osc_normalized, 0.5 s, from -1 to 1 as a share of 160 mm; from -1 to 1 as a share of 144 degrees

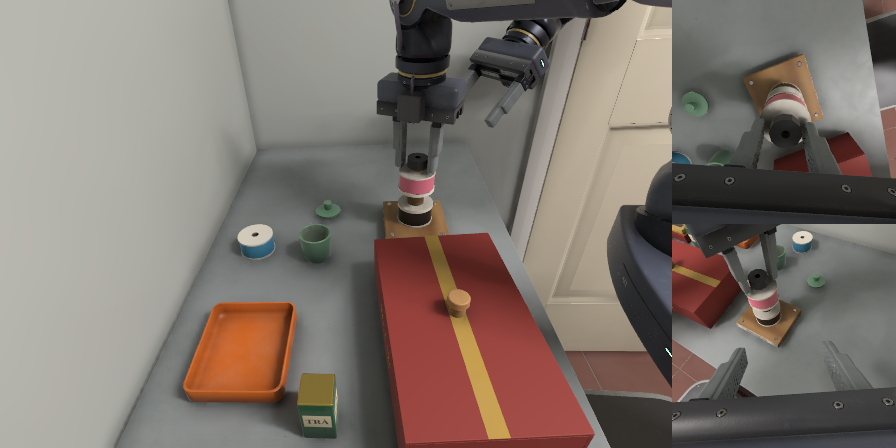R 392 -275 157, 59 45 -67, 61 -79 0, 78. L 487 -158 125, 0 0 -100, -92 39 0, 40. Base. Camera 528 408 415, 13 -80 -58, -99 -11 -6

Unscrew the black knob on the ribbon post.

[0.000, 0.000, 0.000, 0.000, 0.000, 0.000, -0.42, -0.001, -0.002, -0.002, 0.000, 0.001, -0.406, 0.28, 0.000, 0.000, 0.000]
